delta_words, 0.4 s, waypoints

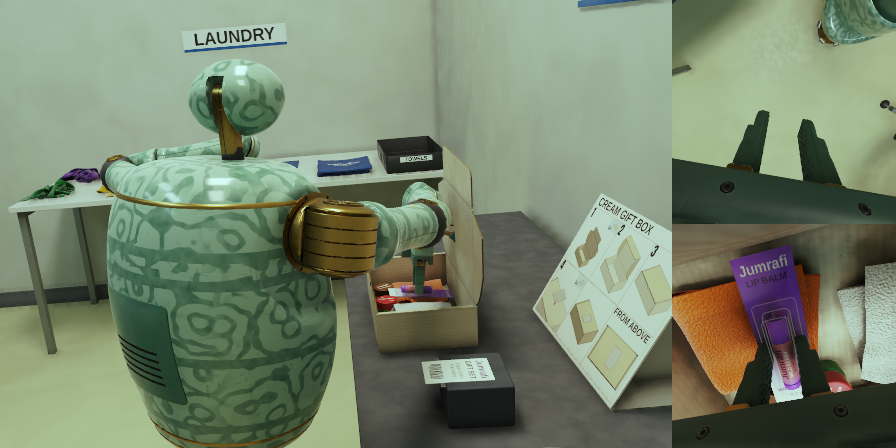R 149 587 1464, -9 100 -1, 2 -1 -100, 24. L -243 440 1532, 1 100 -1, -70 0 -71, 30. Base. Camera 638, -2 27 96, 100 8 0

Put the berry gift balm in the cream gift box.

R up 2 tipaway 0 close 3 L right 0 B500500500
